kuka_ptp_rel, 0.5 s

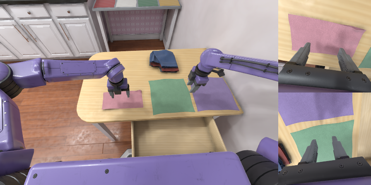R joints 127 61 39 108 -55 -81 -29, 475 -321 895, -1 1 -100, -100 1 1, 41. L joints 101 32 67 106 70 85 47, 458 84 874, 0 0 -100, 0 -100 0, 76. Torso joints 731. Base. Head -3 58. Camera 119 -3 1432, 53 -3 -85, -5 -100 0

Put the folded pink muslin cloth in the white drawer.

L: PTP_REL {A1 -3.02, A2 -0.99, A3 -1.23, A4 -1.63, A5 -1.65, A6 -2.79, A7 1.22}
